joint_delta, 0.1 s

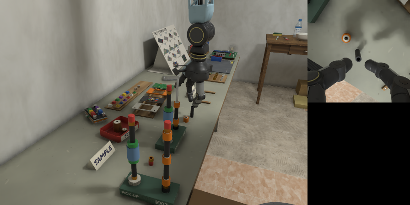R joints -5 63 -2 121 2 -7 42, 549 9 84, 5 -4 -100, 76 -64 7, 23, tips 0 -24 175, 30 123 158, 0 22 178, -30 122 160. Torso joints 777. Camera 180 830 499, 51 -74 -43, -82 -57 0

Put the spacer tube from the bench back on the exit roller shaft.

R501522501486501491499501t500500500i500502499m500500500r500504496
